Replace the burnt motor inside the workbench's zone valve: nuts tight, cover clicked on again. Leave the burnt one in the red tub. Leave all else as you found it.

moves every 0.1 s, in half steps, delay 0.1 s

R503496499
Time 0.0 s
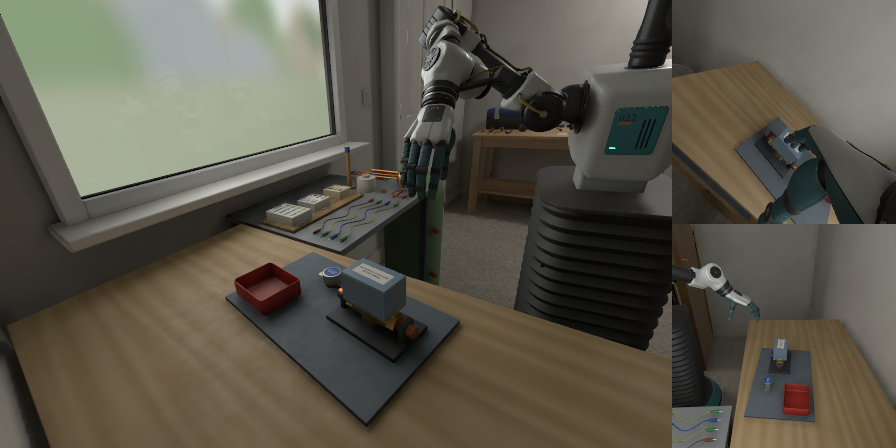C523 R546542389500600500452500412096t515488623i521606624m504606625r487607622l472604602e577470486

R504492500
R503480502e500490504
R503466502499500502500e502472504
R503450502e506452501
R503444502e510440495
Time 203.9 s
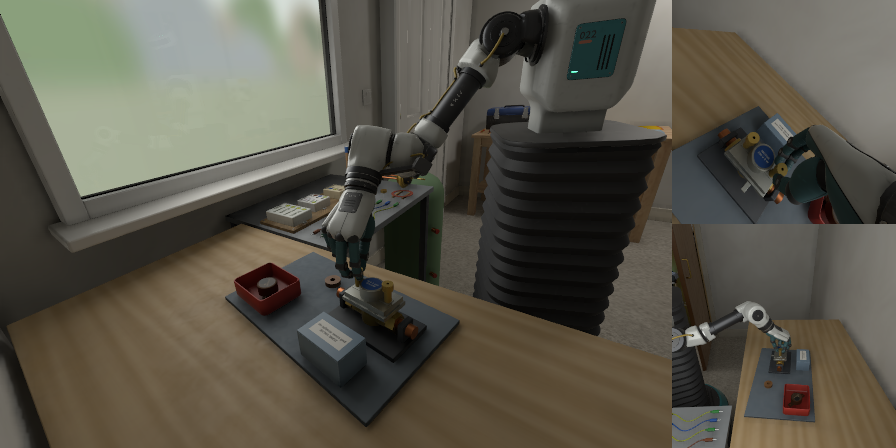C523 R507573368501600500442500419009t515535624i524560625m506559625r490541557l479540552e555545458

R503496499502616501500
R503496499502616501500
R502496501502616501500r500502499
R502496501503618499500
R502494501503616499500
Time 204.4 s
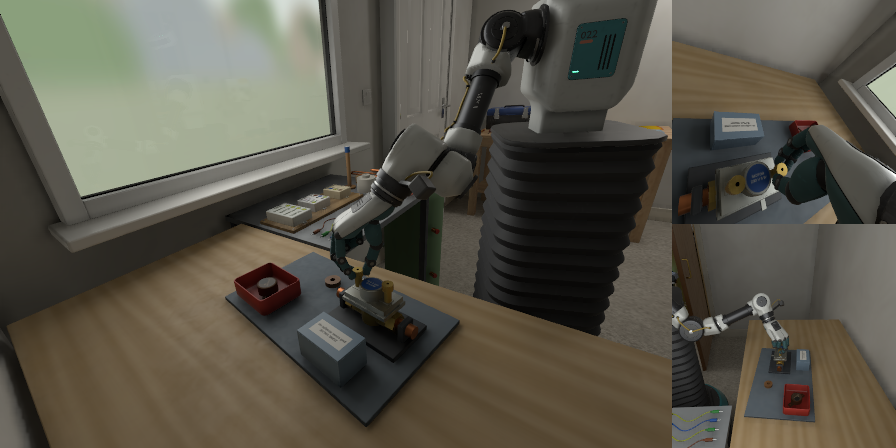C523 R508573368500600499401500515009t516535624i524559625m506559625r490542556l478542551e573545429

R502494501502612501500
R502494501502598501500t501512496i499493498m500494497
R503494502502560501500t500504499i500498499m500498499
R503494502500514500500t500499500i500502500m500501500
R502496504500458500500t500497500i500504500m500503500
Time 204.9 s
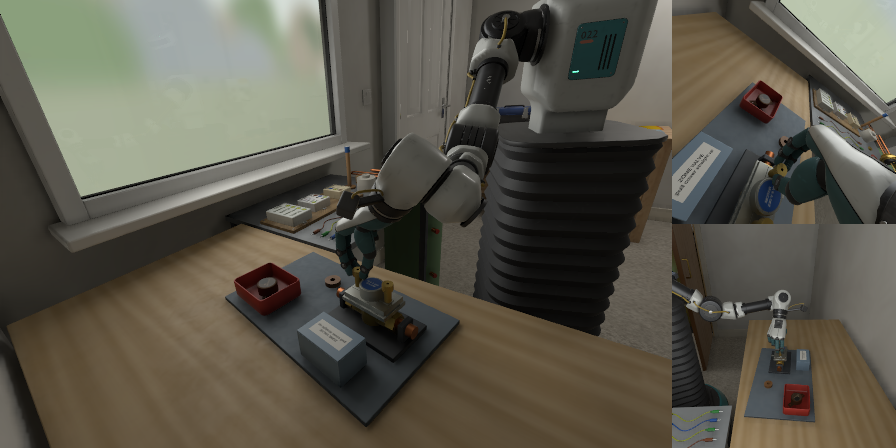C523 R507573368500600501438500578010t515534624i524559625m506559625r490543556l478542551e571531413

R502496504498418499500t500497500i499504500m500504500
R502496504500394500500
R503496502500388500500t500499500i500501500
R502498501500386500500r500499501l500499501
R502498501500384500500t500499500m500501500r500499502
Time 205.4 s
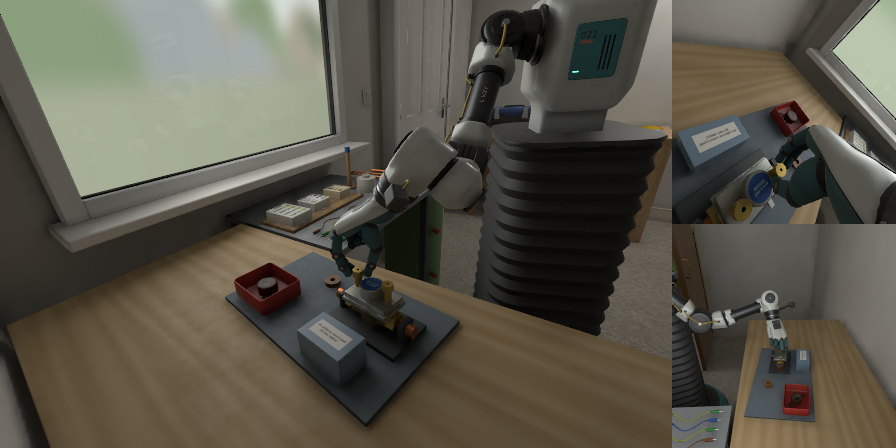C523 R507572368500600501403500525018t515531624i523564625m506563625r490543556l478542551e573545428

R502496501500384500500i500501500r500498506l501498505
R503496502498384499500t500499500r500499504l501499504
R503496502498384499500
R502496501498386499500r500498503l500500504
R502496501498388499500r500498503
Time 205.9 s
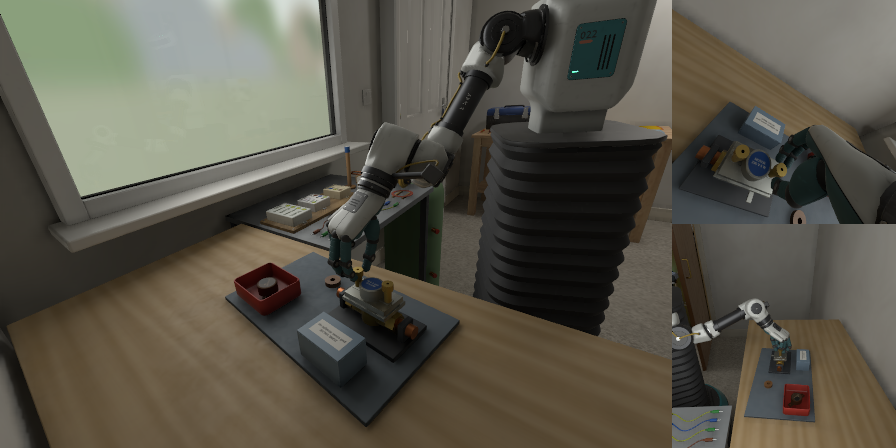C523 R508573368499600501433500425020t515529624i524565625m506564625r490541561l479540555e556545458

R502496501499394497500r500499503l501499503
R500496500499400497500l501500501
R498494499499404497500r500501501l500500501
R499496502499404497500r500501501
R499496502499402497500r500501501
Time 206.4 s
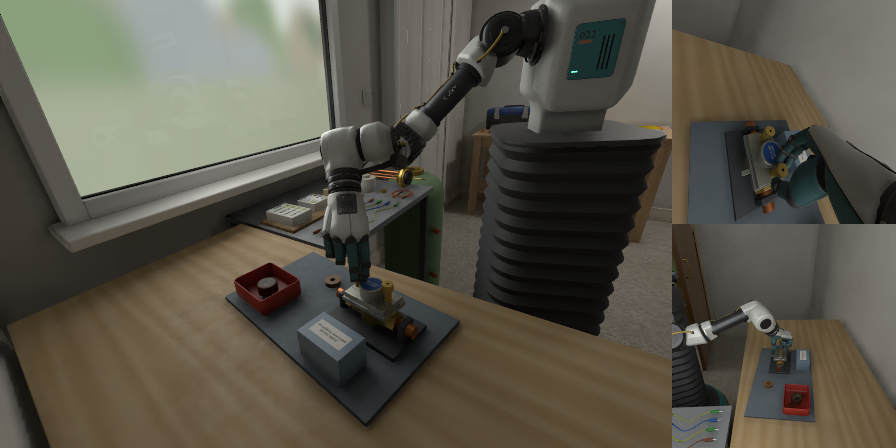C523 R507573369499600501515501401020t515529624i524565625m506564625r490540565l479539559e543533457

R500496500499404497500t500504500i500496500m500496500
R504494498498434499500m500495500r500500501
R506494499500466500500t500504500i500495500m500495500
Rt500499500i500495500m500495500
Ri500495500m500498500
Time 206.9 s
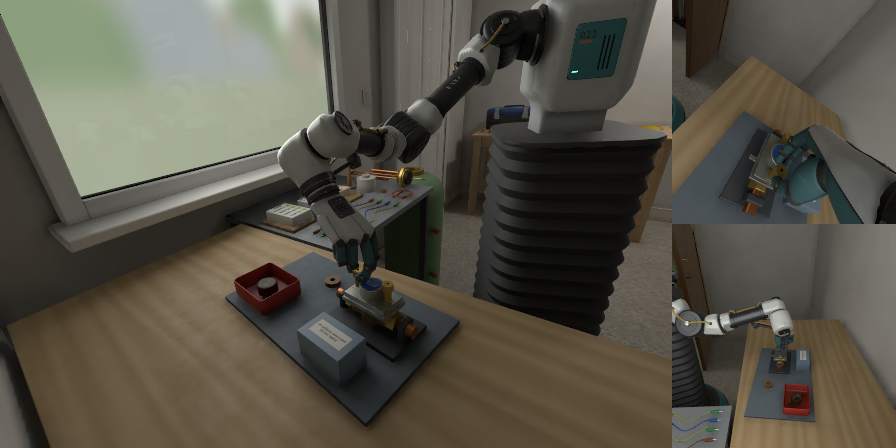C523 R507573368500600500566500424014t515532624i524561625m506560625r490540566l478539560e543528442

R502496504t500504499i500499499m500499499
Rt501512497i499496498m500495497r500500498l501500498
Rt502518494i498493497m499492496r500500497
R502496504499518502500t502519494i498491497m499490496r500500497l501500497
R502496504499554502500i498490497r500500497
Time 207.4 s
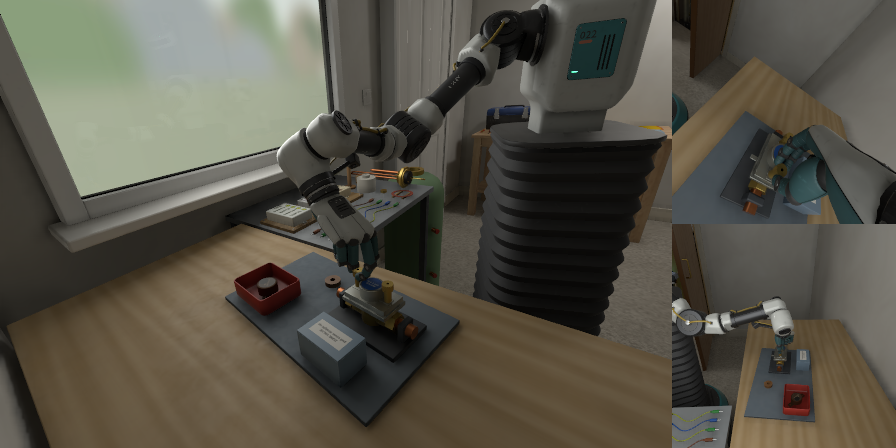C523 R507573368500600501566500425010t515534624i524559625m506559625r490540564l479539558e543528441

R503496502499586502500t501511497i499493498m500494498r500500497l501500497
R503496502500598500500t500512496i499492497m500493497r500500497
R503496502500600500500t501514495i498491497m500491496r500500497l500500498
R504496500500600500500t502517494i498490496m500490495r500500497l500500498
R504496500499600502500l500500498
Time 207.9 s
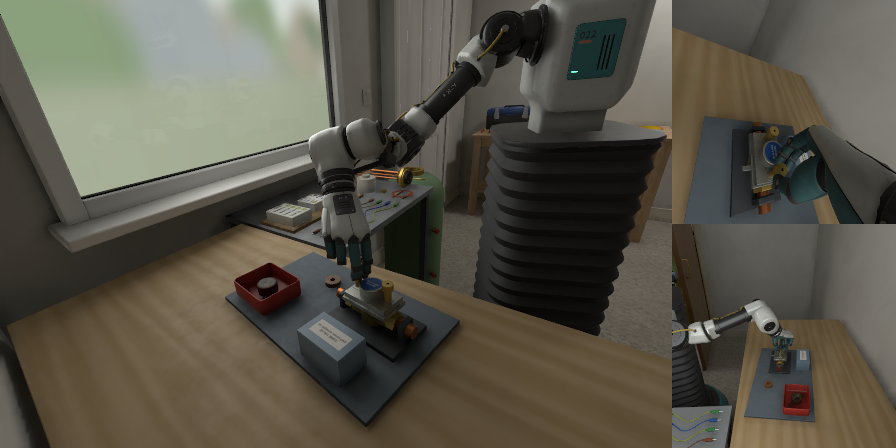C523 R507573369500600501498501400009t515535624i524559625m506559625r491540559l479539554e546537461

R504496500499604502500r500501498l500501498
R503496499499610502500
R503496499502616501500
R502496501502618501500i498491497r499501499l500501499
R502496501502618501500
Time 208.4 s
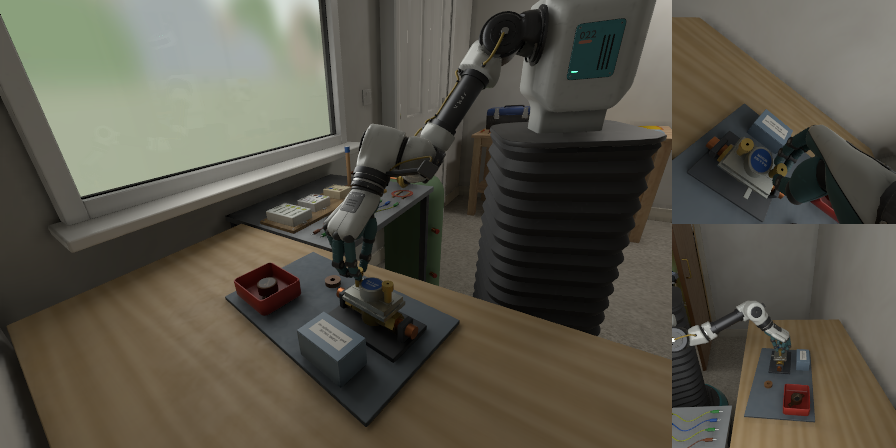C523 R507573368501600500426500433009t515535624i524559625m506559625r491540557l479540552e560547454

R502496501502618501500
R503496499502616501500t501515495i498492497m500492497r500502499l500501499
R503496499502616501500t500511496i498494498m500494497
R502496501502616501500
R502496501502610501500t501513496m499493497
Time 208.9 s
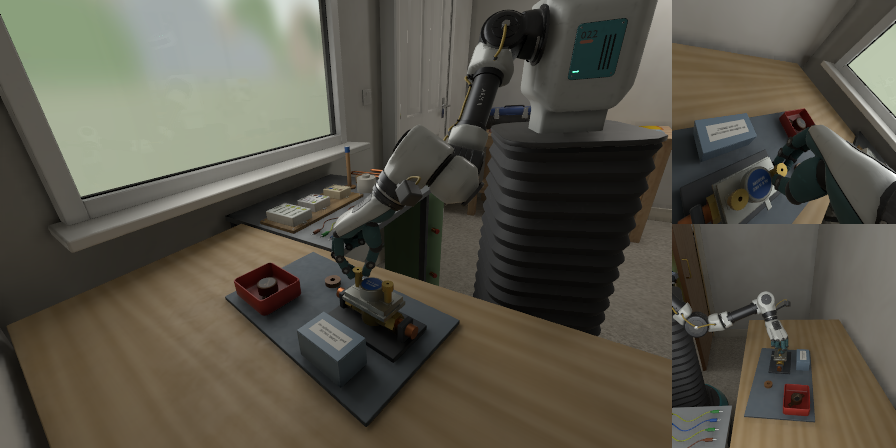C523 R507573368501600500404501528010t515534624i524559625m506559625r490543556l478542551e572545428

R503494502502596501500t501508498i499496499m500496499
R503494502502556501500t500502500i500499500m500499500
R503496502500508500500t500499500i500501500m500501500
R503496502500454500500t500497500i500503500m500503500
R503496502500416500500t500496500i500504500m500504500
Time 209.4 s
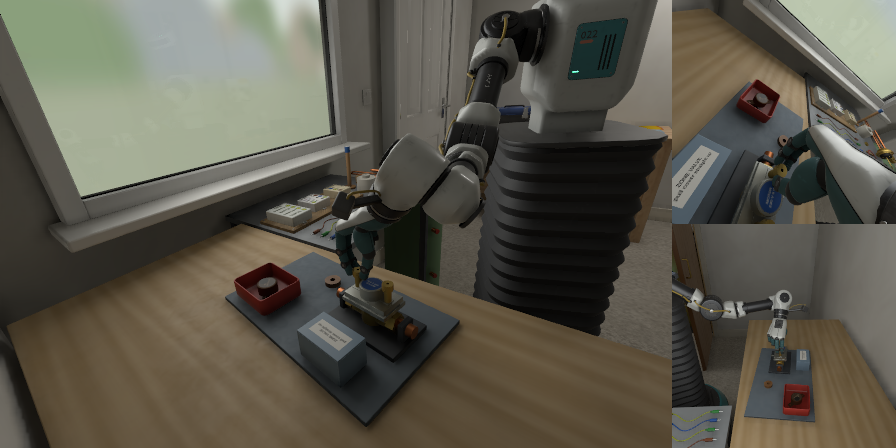C523 R507573368500600501437500578012t515533624i524560626m506560626r490543556l478542550e571532413

R502498504500394500500
R502498504498386499500t500499500r500500501l500500501
R502496504498384499500i500501500m500501500r500499502l500499501
R502496501500384500500r500498506l501498505
R502496501499382502500t501500500i500501500r500499504l501498506
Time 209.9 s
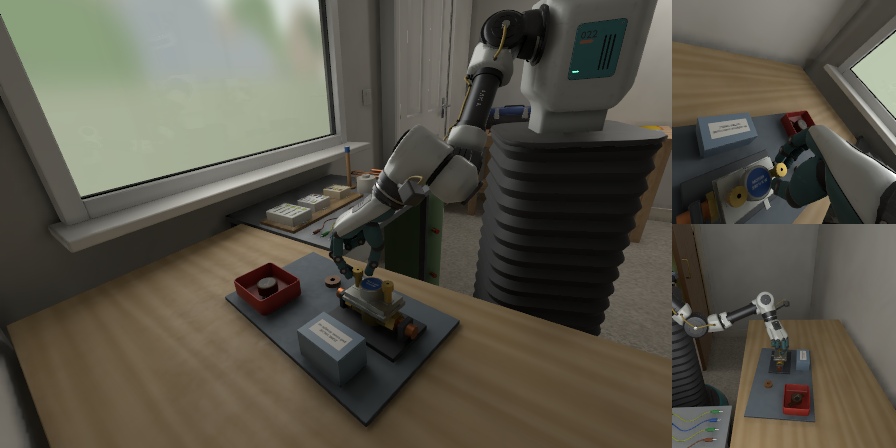C523 R508573368501600500400501504019t514529624i524564625m506564626r490542557l478542551e571547434

R502496501500384500500r500499503
R503496502498384499500r500498503l500500503
R502496501498386499500r500498503l500500502
R502496501499390497500r500499503l500500502
R500496500499394497500
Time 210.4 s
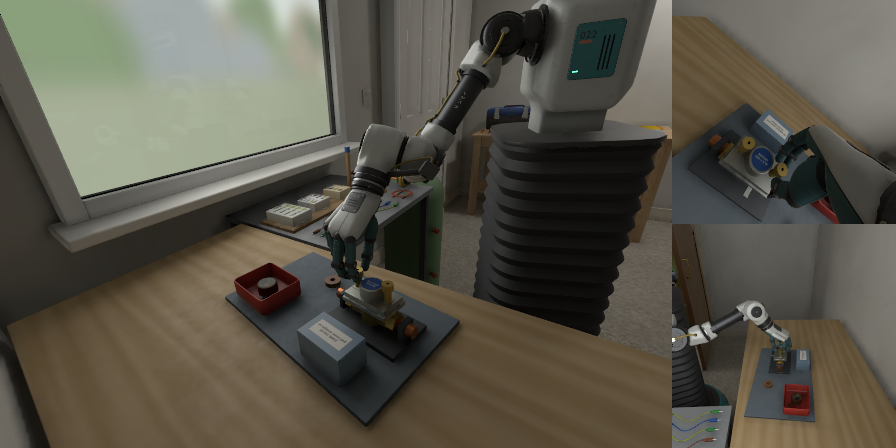C523 R508573368499600501442500418020t515529624i524565626m506564626r490539563l478540558e556545458

R500496500499398497500t500499500
R499496502499402497500r500501501l501499501
R499494502499404497500r500501501
R499494502499402497500r500501501
R501496498498406499500t500505500i500495500m500494500
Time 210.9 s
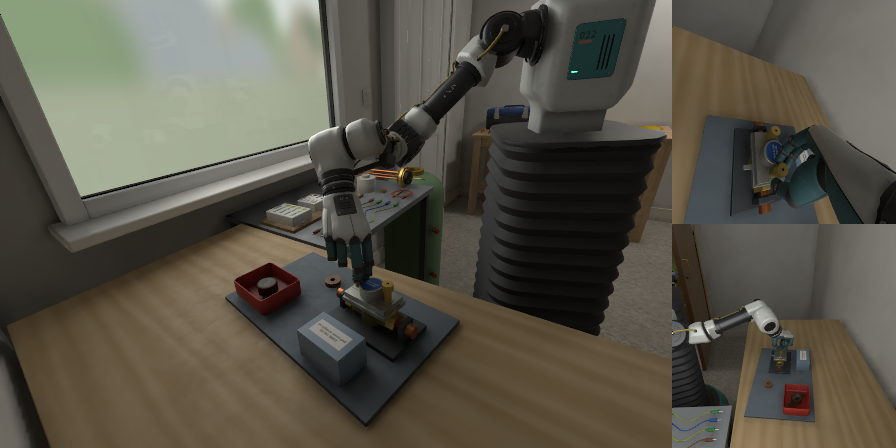C523 R507573369500600501533501406021t515529624i524565626m506564626r490540566l479539560e543531452

R504496498498434499500
Rt500505500i500494500m500494500
R502494504500494500500t500499500i500494500m500494500
Rt500502499i500498499m500498499
R502496504t501510497i499496498m500495497r500500499l500501499
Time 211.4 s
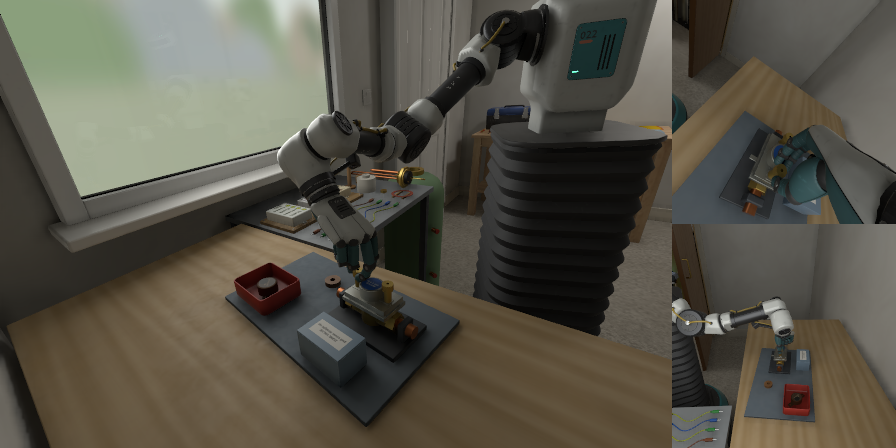C523 R507573368500600500566500425012t515532625i524559626m506559627r490540566l479539560e543528442

Rt501517495i498494497m500492495r500500497l500500497
Rt502520493i498491496m499489494
R502496504502520501500i498491497r500500497l501500497
R502496504501558503500r500500497l501501497
R502496504501588503500
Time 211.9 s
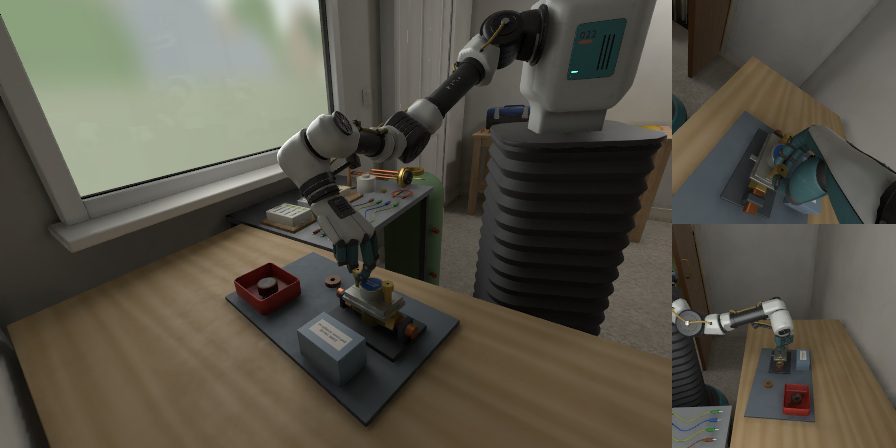C523 R507573368500600501563500422009t515534624i524558625m506558625r490540563l479539557e543528443

R503494502499598502500r500500497l500500498
R503496502498598499500t501517494l500500498
R504496500497598501500i498490496r500501497l500500498
R504496500499602502500
R504496500501604503500l500501498
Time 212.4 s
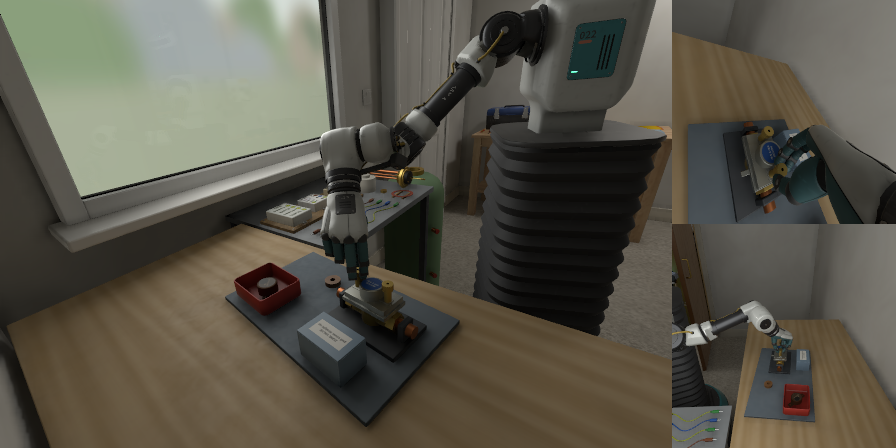C523 R507573368501600500488500401009t515535624i524559625m505558625r491540559l479540553e546537462

R502496501502610501500t502517494r499501499
R502494501502616501500
R502494501502618501500
R502496501501620503500t501514495i498492497m500491496r500501499l500501499
R502496501501618503500t501516495i498491497m500490496
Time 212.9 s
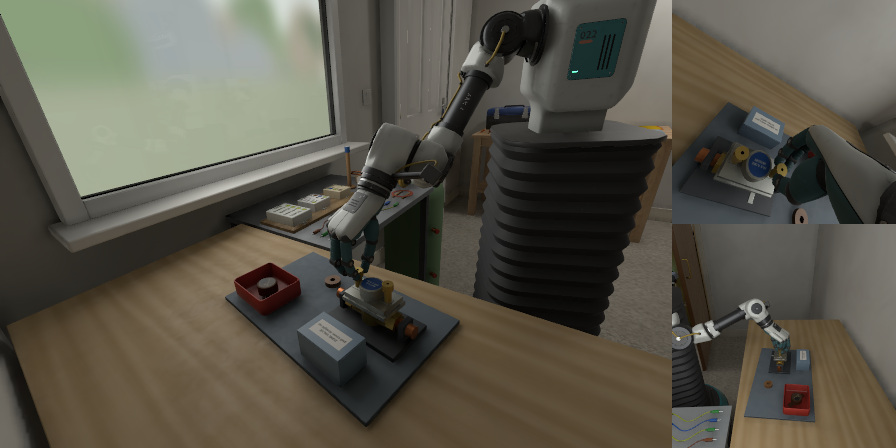C523 R507573368501600500413501451009t515535624i524559625m505558625r490542557l479541551e564549449

R502494501502618501500t501515495i499492497m500491496r500501499
R502494501502616501500t500512496i499494498m500493497
R502494501502614501500
R502494501502612501500
R503494502502592501500t501508498i499496499m500496498
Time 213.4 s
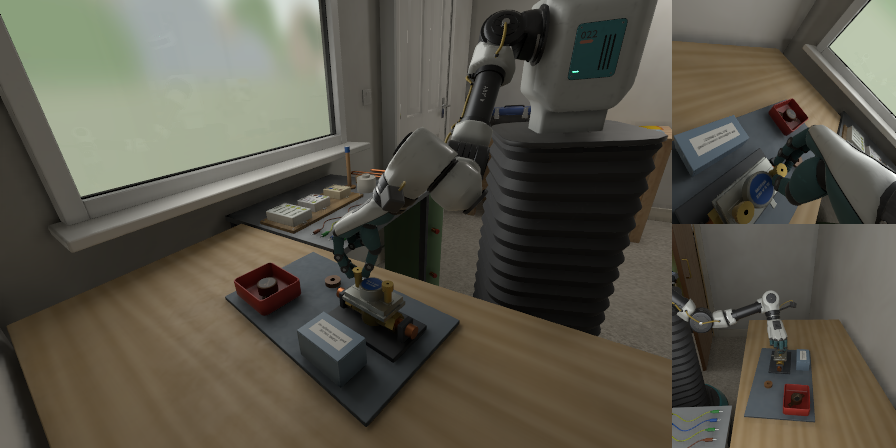C523 R507573368500600500417500556009t515534624i524558625m506558625r490543556l478542551e572537418

R503494502501552503500t500501500i500499500m500499500
R503496502499502502500t500498500i500502500m500501500
R503496502498448499500t500496500i500504500m500503500
R503496502498410499500i500504500m500504500
R502496504500392500500m500503500
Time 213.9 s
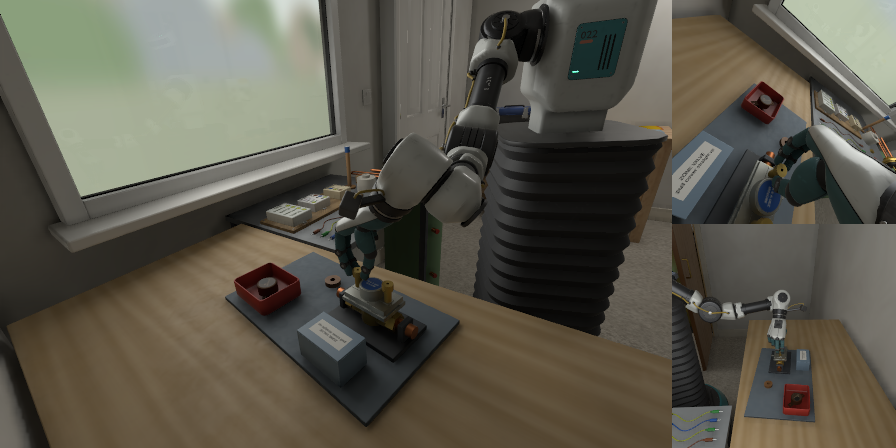C523 R507573368500600500423500564016t515531624i524562625m506561626r490543556l478542551e572539420

R502498504500386500500
R501498503500386500500i500501500m500502499r500500503l500499504
R502496501500384500500r500499504l500499503
R502496501500384500500r500498507l501498505
R503496502500384500500i500501500r500499504l500500503
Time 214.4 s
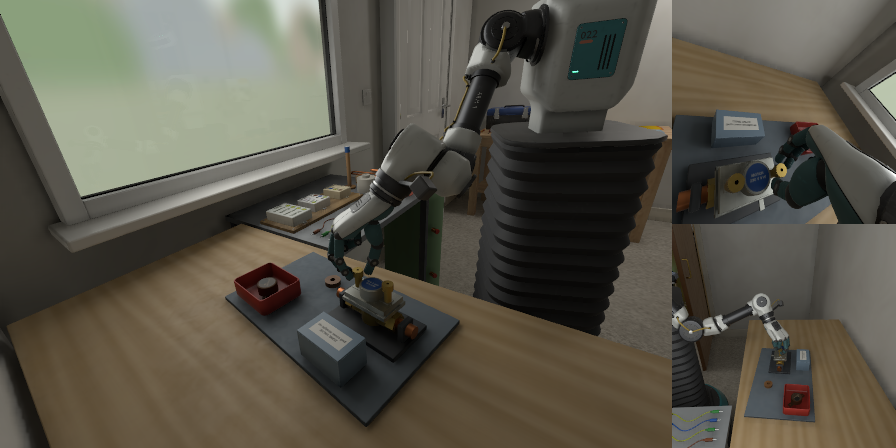C523 R507573368500600501404500472020t515529624i524564625m506564625r490542559l478541554e567549445

R503496502498384499500m501500500r500500504l500500503
R502496501498386499500r500500502l500500503
R502496501499390497500r500500502l500500502
R502496501499396497500r500500502
R500496500499400497500l501499501
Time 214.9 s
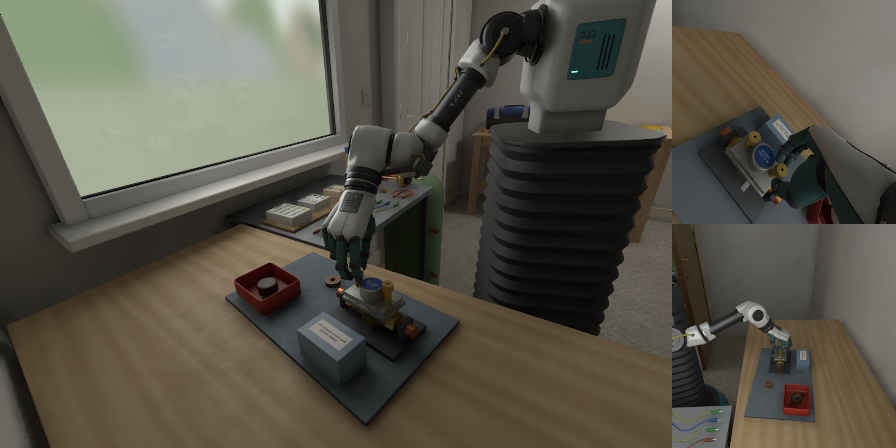C523 R508573369499600501461501408021t515529624i524565625m507565625r490541564l478540558e551542460

R500496500499402497500r500499501l501499501
R500496500499404497500
R497496501499402497500
R500496500498408499500t500504500i500495500m500495500
R506494499498440499500
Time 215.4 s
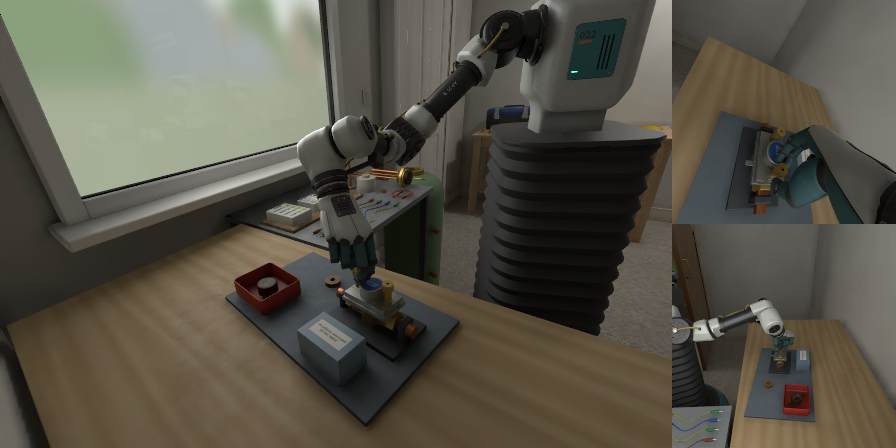C523 R507573369500600501543501410021t515529624i524565625m507565625r490540566l479539559e543531451

R506494501500474500500t500504500i500495500m500495500
R502494504500494500500t500499500i500494500m500495500
R502496504m499500500
Rt500501499i499499499m500499499
Rt501510498i498496498m500495498r500500499l500500499
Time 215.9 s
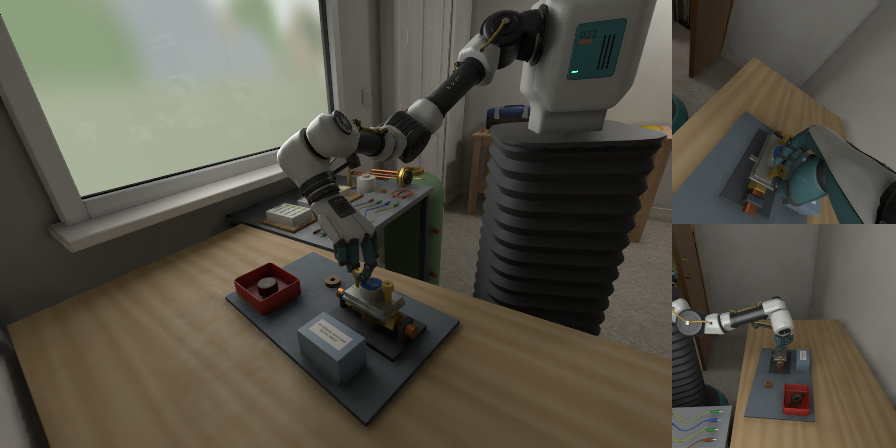C523 R507573368500600500566500425013t515531624i525558626m507560626r490540566l479539559e543528442

Rt502516496i498493497m500492497r500500497l500500497
R501496503502526501500t501512497i499494498m499493497l501500497
R501496503502562501500t501513496i499493498m499492497r500500497
R502496504499590502500i498492497r500500497l501501498
R503496502499598502500t501515495i498491497m500491496l500500498
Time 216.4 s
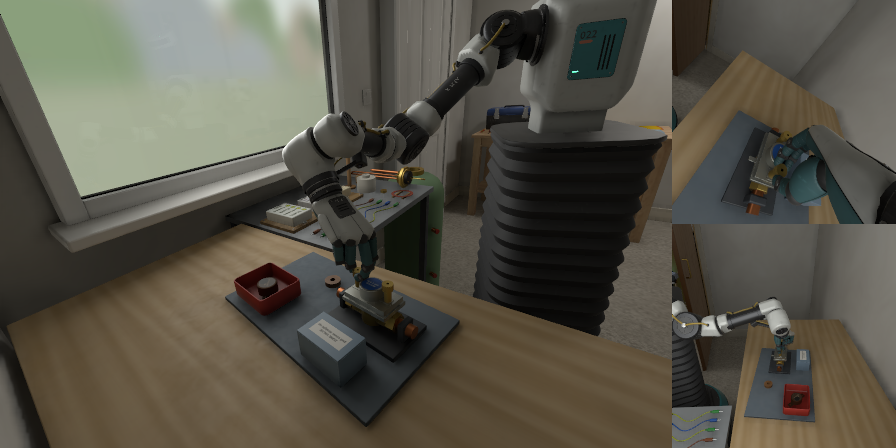C523 R507573368500600501551501414010t515534624i524558625m506559625r490540563l479539556e543530448

R503496502499598502500t502517494i498490496m500490495r500500497l500500498
R504496500500600500500i498489496r500500497l500500498
R504496500499602502500l500501498
R504496500499606502500i497490496r500501498l500501498
R503496502501612503500
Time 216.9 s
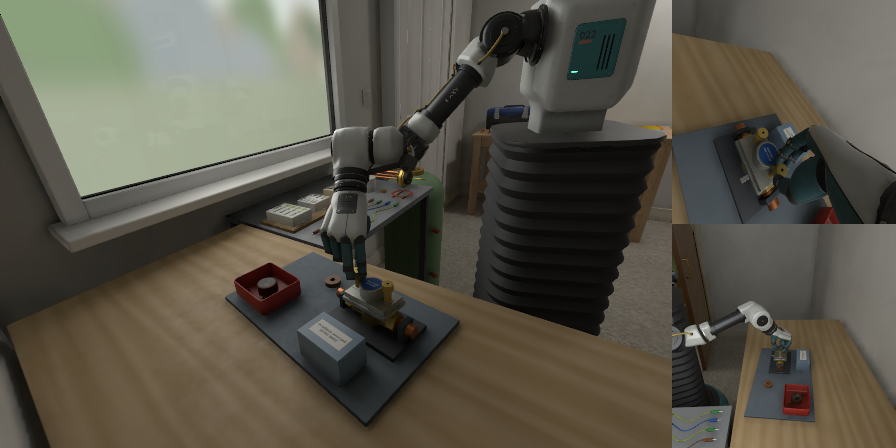C523 R507573368500600500462501407009t514534624i525557625m506559625r490540558l479540553e552543460

R502496501502618501500
R502496501502620501500r499501499l500501499
R502496501502618501500
R503496502502616501500
R503496502502616501500t502516495i498491497m499491496r500501499
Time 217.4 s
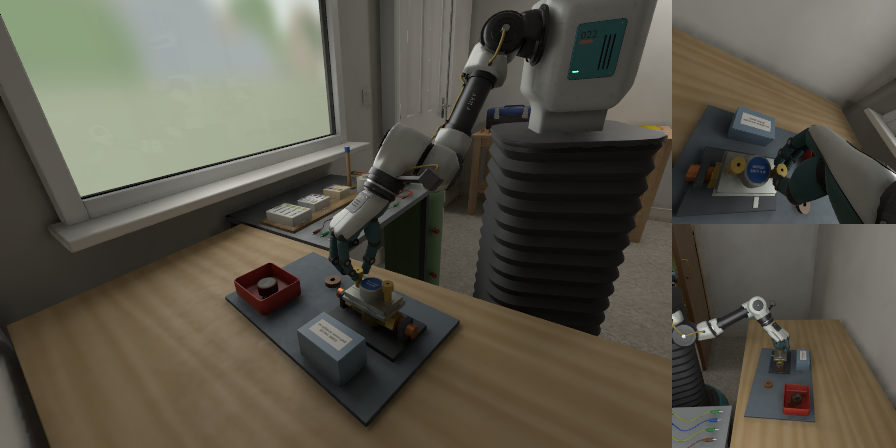C523 R507573368501600500402501482009t515534624i524558625m506559625r490541557l478541551e570548437

R502496501502616501500t502512496i498493497m499493497
R502496501502614501500t502514495i498492497r500502499
R503494502502612501500t501512496
R503494502502588501500t501507498i499496499m500496499r500501500
R503496502502546501500t500501500i500499500m500499500r500499500
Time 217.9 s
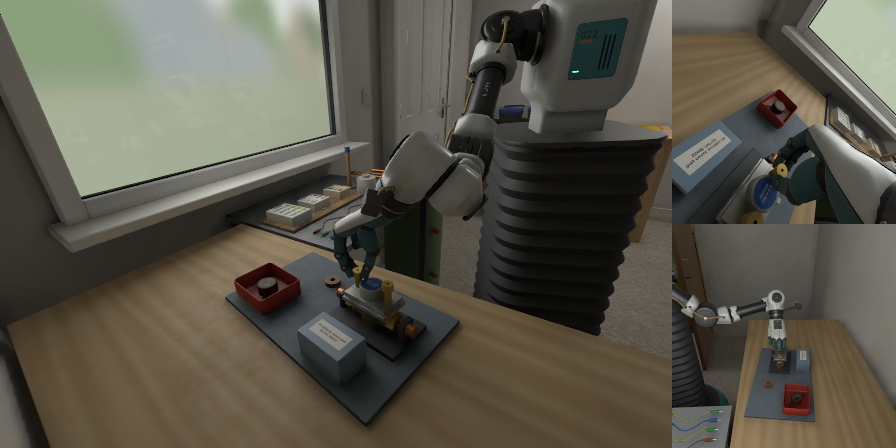C523 R507573368501600500424500565009t515534624i524558625m505558625r490543556l478542551e572536417

R503496502499496502500t500498500i500502500m500502500
R505496503499444502500t500496500i500504500m500504500r500499500
R502496504500408500500t500496500
R502496504500390500500t500498500
R501496503500388500500i500502500m500502500r500500501
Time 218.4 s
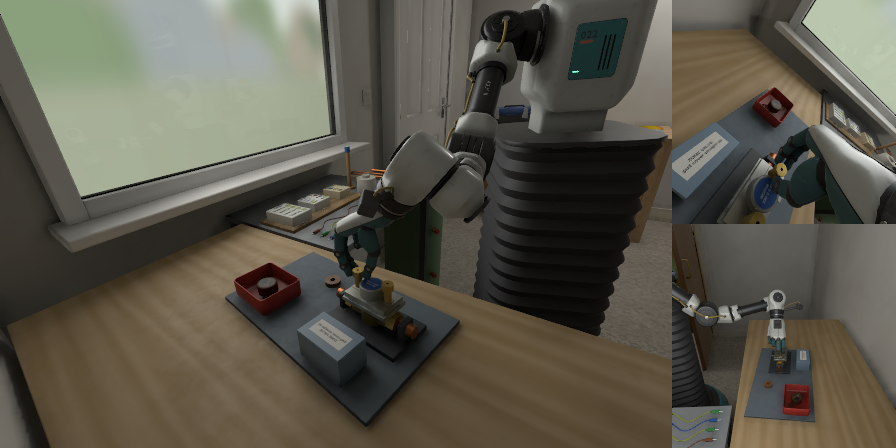C523 R508573368500600500416500555017t515530624i524562626m506562626r490542556l478542551e573539420

R502498501500384500500r500499502l500499501
R502496501500384500500r500499506l501498505
R503496502500382500500i500501500m501501500l500499504
R503496502498384499500l500499503
R502496501499384497500r500500502l500500502
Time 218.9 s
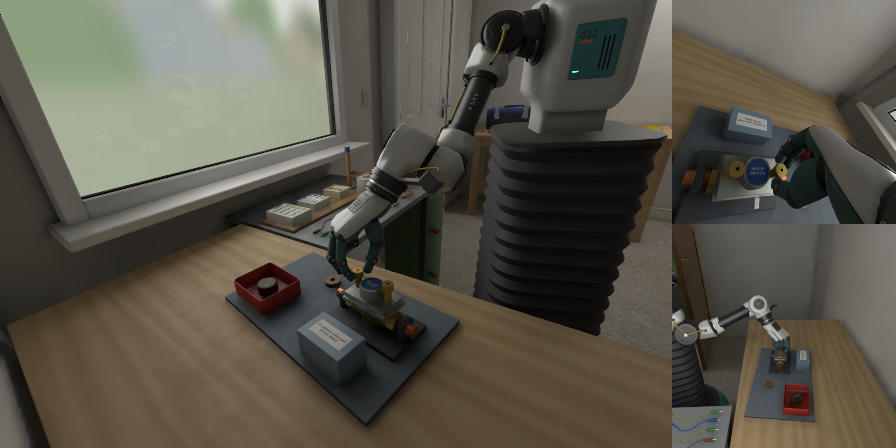C523 R507573368500600501408500461020t515529624i524564626m506564626r490541561l478540555e566549445

R502496501499386497500r500500502
R501496503498390499500r500500502l501500502
R502496501498396499500r500500502
R500496500499402497500r500500502l500500502
R498494499499404497500
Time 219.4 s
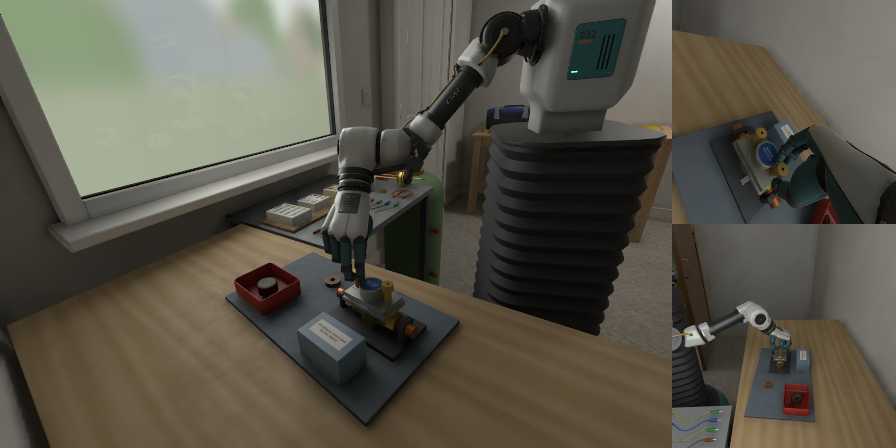C523 R508573369499600501488501401020t515529624i524565626m507565626r490541565l479539558e546537461

R497496501499402497500r500499501
R500496500499402497500
R503496499498410499500t500504501i500495500m500494500
R506494499498442499500
R504494500500476500500t500505500i500494500m500494500
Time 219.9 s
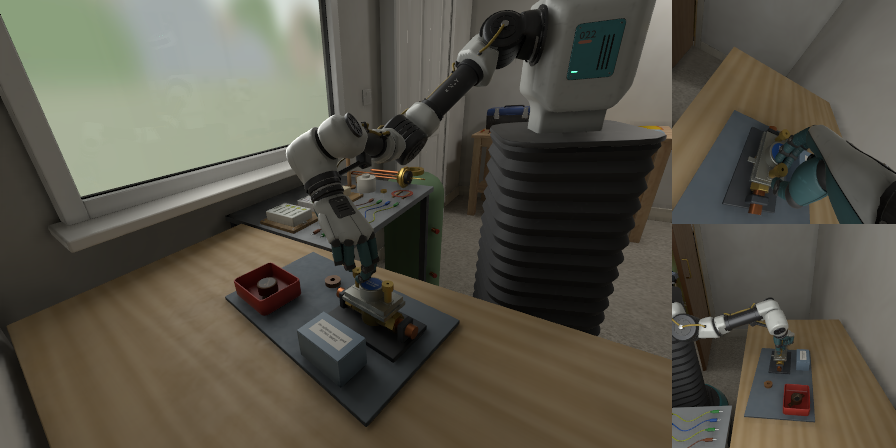C523 R507573368500600500558500418019t515530624i524564626m507564626r490540566l478540559e543529446

Rt500502499i500494499m500494499
R502496504i500494500m500499499
Rt501508498i499497499m500496498
Rt502516495i498495497m499493496r500500498l501500498
Rt502520494i498493497m499490496r500500497
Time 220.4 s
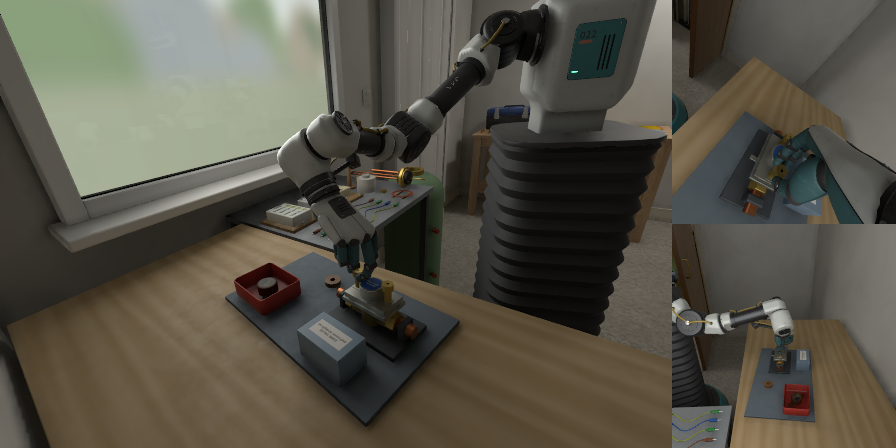C523 R507573368500600500566500425011t515532625i524557626m507559626r490540566l478540559e543528442

R501496503499528502500t502516495i499494497m499492496r500500497l501501497
R501496503501566503500i499493498r500500497
R503496502500592500500i498492497m500492497r500500497l500500498
R503494502500600500500t501517494i497491497m500491496r500500497l500500498
R503496502499600502500t502519493i497490496m500490495r500500497l500500498
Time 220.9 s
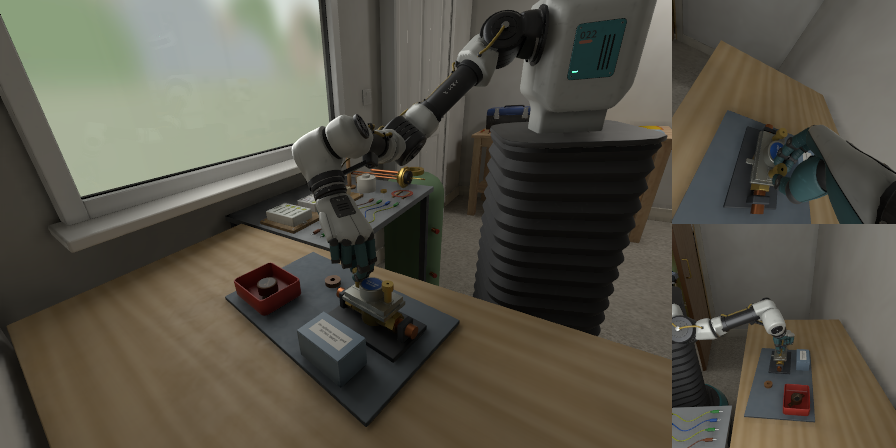C523 R507573368500600501535501406009t515535624i525558625m506559625r490540562l479540555e543532453

R504496500499600502500i498489496m500489495r500500497l500501498
R504496500499600502500t502519493i498489496r500501497l500501498
R504496500500606500500l500501498
R504496500500612500500
R503494499502616501500r499501499
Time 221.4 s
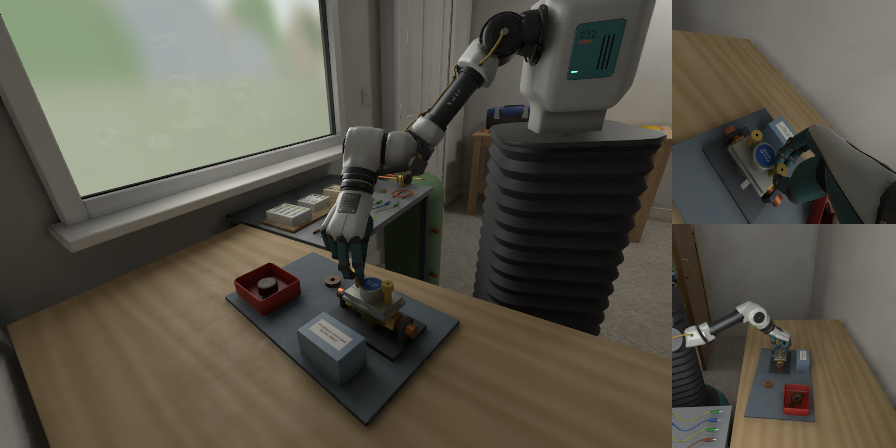C523 R507573369500600500451501413009t515535624i524558625m507559626r490541557l478541552e553543460

R503496499502618501500
R503496499502618501500
R503496499502616501500r500502499l500500499
R503496499502618501500
R502494501502618501500
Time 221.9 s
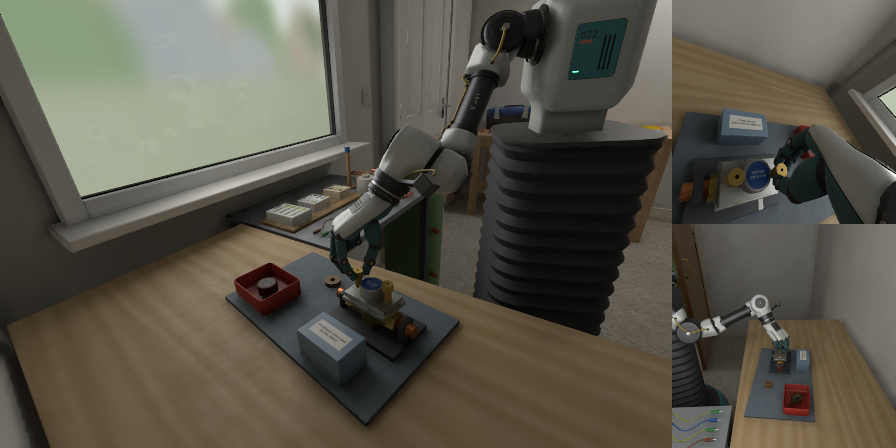C523 R507573368501600499400501503009t514534624i524558625m507559625r490542556l478542551e572547432

R502494501502616501500
R502494501503612499500
R503494502503584499500t502510497i499495498m499495498
R503494502502544501500t501500500i500501500m500499500
R503494502500490500500t500498500i500502500m500502500
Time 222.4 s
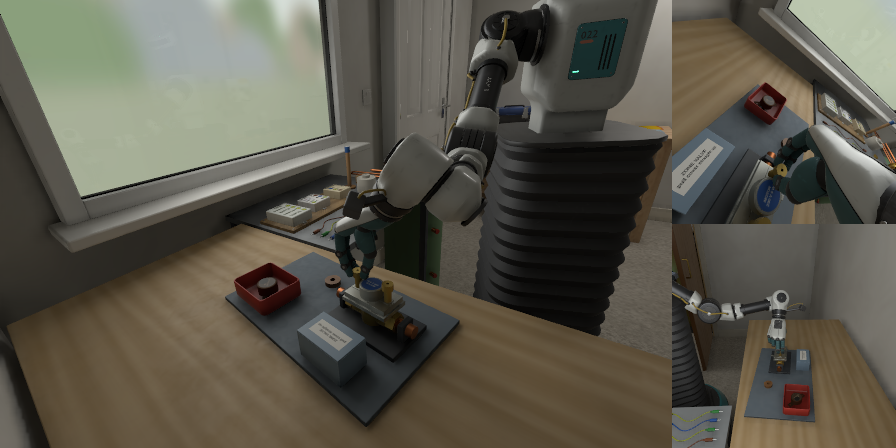C523 R507573368500600500435500576009t514534624i524558625m507559626r490543556l478542551e571533414

R503496502498440499500t500496500i500504500m501504500
R503496502498406499500t500495500i500506500m500506499r500499502l500499501
R503496502500390500500i499505500m500505499r500497503l501498505
R503496502500386500500t501499500i499503500r500498506l500499504
R502498504500386500500m499500500r500499504l501498504
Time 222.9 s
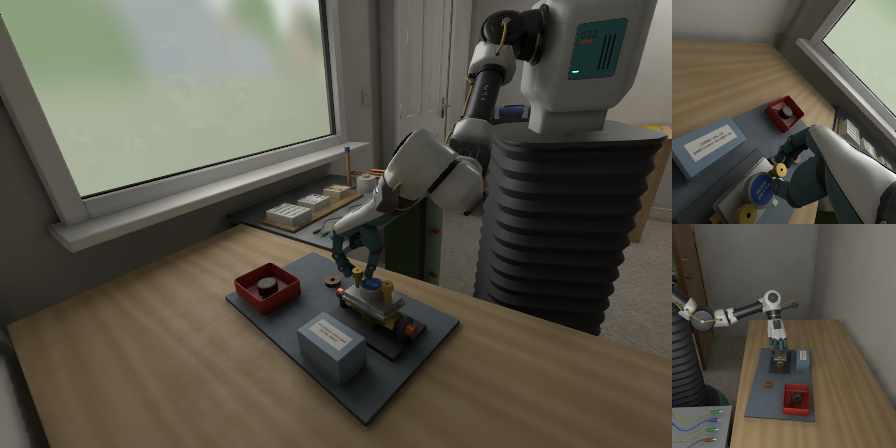C523 R507573368500600500407500536021t514528625i524564625m507565625r490541558l478540552e573543426

R503498502500384500500m500499500l501499504
R502496501500384500500r500500502l501499504
R502496501500384500500r500500502
R501496503498382499500r500500502
R502496501498386499500r500500502
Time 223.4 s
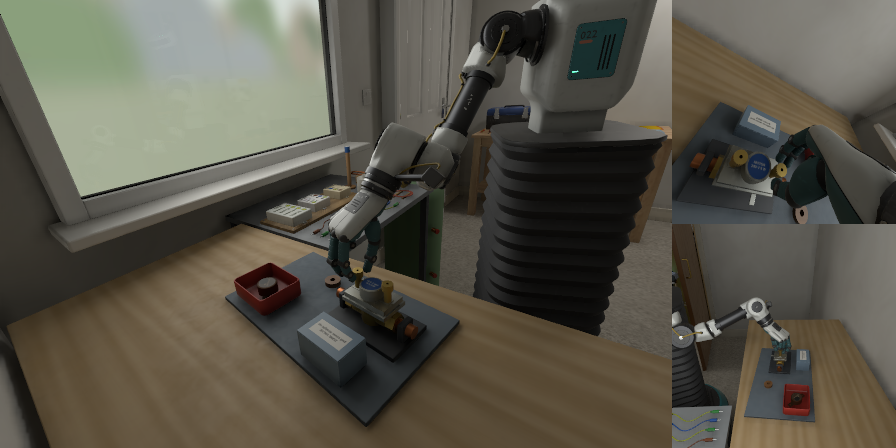C523 R507573368500600501419500442021t515529624i524565625m507565625r490540563l479539559e562548451

R502496501499392497500r500500502
R502496501499398497500r500500502
R500496500499402497500
R500496500499404497500
R497496501499402497500
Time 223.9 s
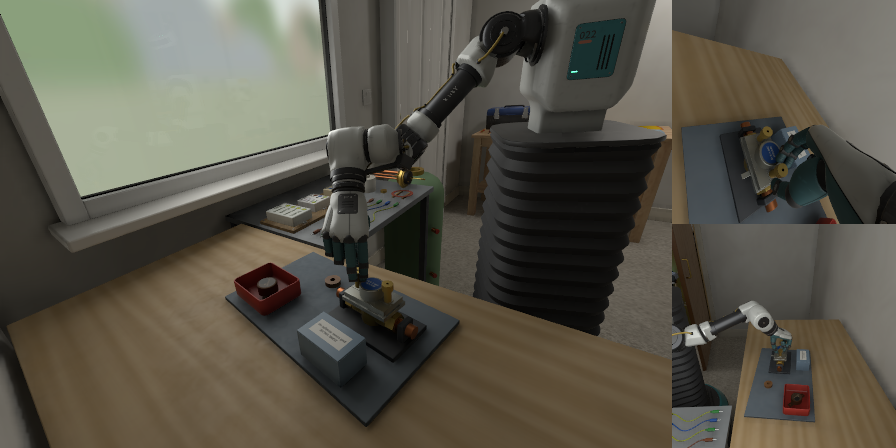C523 R508573369499600501498501400021t515529624i524565625m507565625r490540566l479539559e546537461

R497494501499402497500
R503494499498414499500t500505500i500496500m500496500
R506494499498446499500
R506496501500478500500t500505500i500495500m500496500
Rt500502499i500499500m499500500
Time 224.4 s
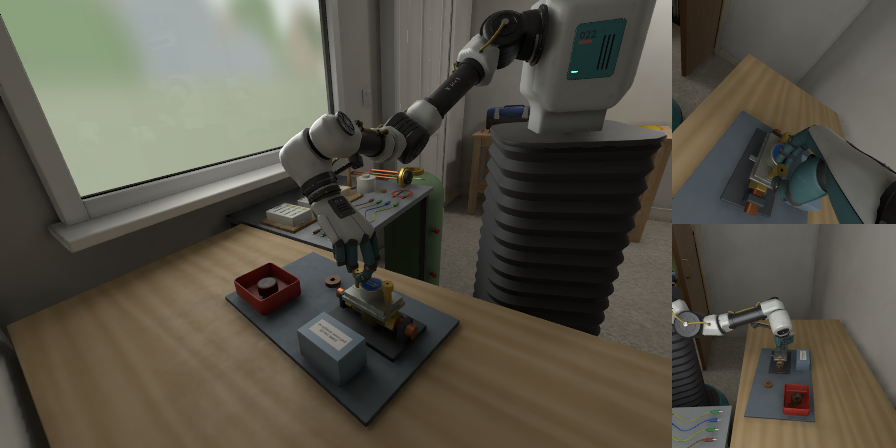C523 R507573368500600500564500423016t515532625i524562625m507562625r490540566l479539559e543528443

Rt501509497i499498499m499498499r500500499l500501499
Rt502516495i499495498m499494497r500500497l501500498
Rt502518493i499492497m500491496l501500497
Rt501512496i499495498m500494497r500500497l501500497
Rt501511497m500494498r500500497
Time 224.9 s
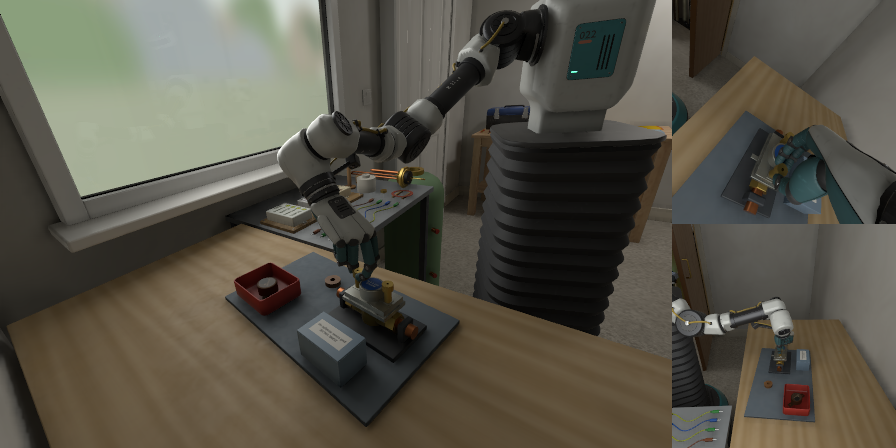C523 R507573369500600500566500425010t515535624i523560625m506560624r490540564l479539557e543528442

Rr500500497l500500498
Rr500500497l500500498
hold
R502496501500504500500t501511496i500495499m500495498r500501497l500501498
R501496503500534500500t500510497i500496499
